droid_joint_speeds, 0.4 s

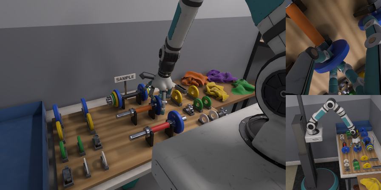R joints 11 39 111 12 18 68, 593 -84 122, 21 3 -98, 1 -100 -2, 11, tips 0 -18 146, 91 -29 145, 6 10 145, -7 10 145, -91 -29 145. Torso joints 777. Base. Camera -9 324 561, 76 -41 -50, -46 -89 1

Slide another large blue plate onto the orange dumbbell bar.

[0.00, 0.00, 0.00, 0.00, 0.00, 0.00, 0.90, 0.000, -0.031, 0.009, 0.000, 0.000, 0.000, 0.008, 0.025, 0.007, -0.011, 0.022, 0.007, 0.000, 0.000, 0.000, 0.000, 0.000, 0.000, 0.000]
